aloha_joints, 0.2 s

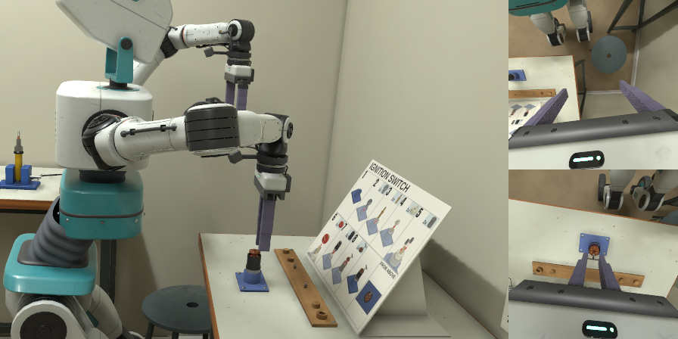R joints 119 59 -115 119 -76 84 -118, 386 -260 97, -1 0 -100, 11 99 0, 27. L joints 141 37 -112 97 -50 97 -125, 402 180 297, 0 0 -100, 0 100 0, 128. Torso joints 283. Base. Camera 14 -1449 540, 27 94 -22, 96 -25 8
[2.463, 0.644, -1.950, 1.690, -0.868, 1.696, -2.186, 1.00, 2.083, 1.031, -2.010, 2.082, -1.331, 1.463, -2.054, 0.21, 0.283, 0.000, 0.000, 0.000]

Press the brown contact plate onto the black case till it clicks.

[2.463, 0.644, -1.950, 1.690, -0.868, 1.696, -2.187, 1.00, 2.069, 1.028, -2.015, 2.078, -1.338, 1.454, -2.048, 0.18, 0.283, 0.000, 0.000, 0.000]
